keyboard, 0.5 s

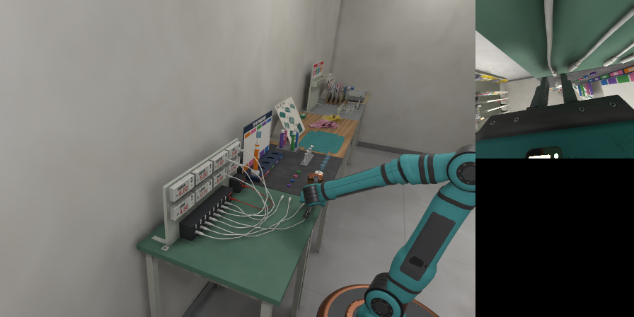R 394 769 1305, 22 60 77, -96 0 27, 24. Base. Camera 795, 2 39 92, 100 -5 0

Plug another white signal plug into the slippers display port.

> f7
